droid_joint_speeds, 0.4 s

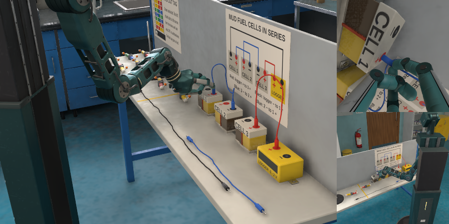R joints -67 16 87 -16 -79 37, 397 455 108, 80 47 -36, 33 16 93, 14, tips 0 28 103, 7 4 149, -8 4 149. Torso joints 697. Base. Camera 603 -1206 743, -20 89 -40, 98 19 -7

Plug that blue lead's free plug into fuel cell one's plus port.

[-0.01, 0.00, 0.06, 0.00, -0.06, -0.01, 0.92, 0.000, 0.000, 0.002, 0.000, 0.000, 0.000, 0.000, 0.000, 0.000, 0.000, 0.000, 0.000, 0.000]
